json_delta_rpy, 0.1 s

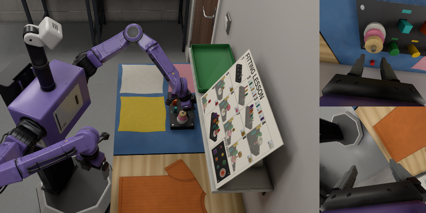R 390 -230 251, -1 0 -100, 100 0 -1, 94. L 619 344 86, 37 13 -92, -34 94 0, 46. Base. Camera 851 -734 1367, -24 61 -75, 93 38 2

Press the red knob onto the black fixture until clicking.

{"left": {"position": {"x": 7.0, "y": 4.4, "z": -4.0}, "rotation": {"roll": 0.3, "pitch": -0.5, "yaw": -3.0}}}
